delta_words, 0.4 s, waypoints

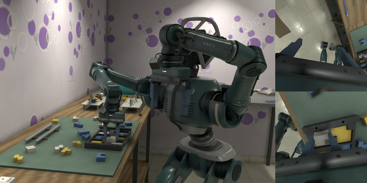R -104 436 1323, -1 100 1, -99 -1 14, 41. L 97 192 878, 0 100 0, -66 0 75, 110. Base. Camera 499, 1 17 99, 100 -3 0

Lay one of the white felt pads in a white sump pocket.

R down 6 away 1 close 3 L right 0 B500500500
